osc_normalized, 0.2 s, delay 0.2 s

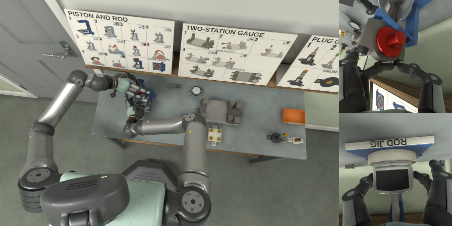R 561 60 56, 87 0 -50, 0 100 0, 77, tips 0 -52 145, 23 78 145, 0 43 145, -23 77 145. L 600 54 217, 38 -60 -70, 78 62 -11, 7, tips 0 15 129, 23 -78 145, 0 -11 130, -23 -87 141. Base. Camera 156 -157 1307, 27 3 -96, 12 -99 0

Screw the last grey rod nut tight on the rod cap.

[0.000, 0.000, 0.000, 0.000, 0.000, 0.000, 0.02, 0.000, 0.000, 0.000, 0.000, 0.000, 0.000, 0.000, 0.000, 0.000, 0.000, 0.000, 0.000, 0.000, 0.000, 0.000, 0.000, 0.000, 0.000, 0.78, 0.000, 0.008, -0.001, 0.000, 0.000, 0.000, 0.000, -0.014, -0.002, 0.000, 0.000, 0.000, 0.000, 0.000, 0.000]
